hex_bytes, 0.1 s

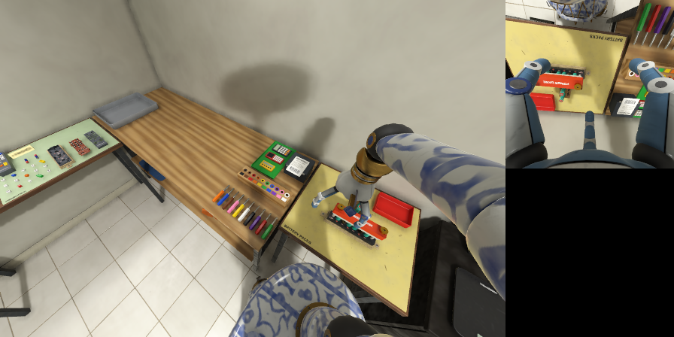R 264 471 244, 0 100 0, -49 0 87, 125, tips 0 -71 147, 61 35 147, -61 35 147. Base. Camera 1504, 0 77 63, 100 0 0

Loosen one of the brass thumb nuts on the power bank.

73F7A08077FC803A633A480080E80C7D67E480C82A7E480C800800800
